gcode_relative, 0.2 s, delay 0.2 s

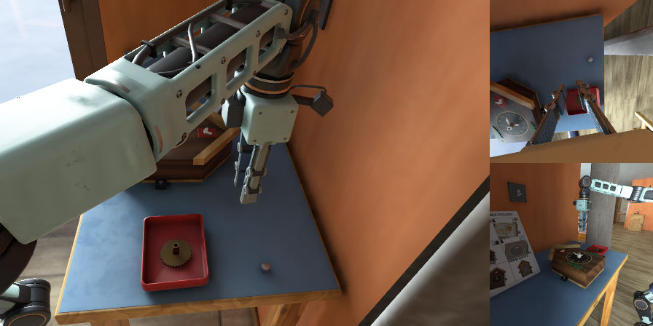R 601 -26 151, 0 0 -100, -5 -100 0, 27. Camera 426 -377 540, 32 68 -66, 94 -32 13

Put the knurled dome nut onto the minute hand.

G91 G1 X9.9 Y-25.3 Z-22.8 A0.0 B-0.2 C1.5 S26.9
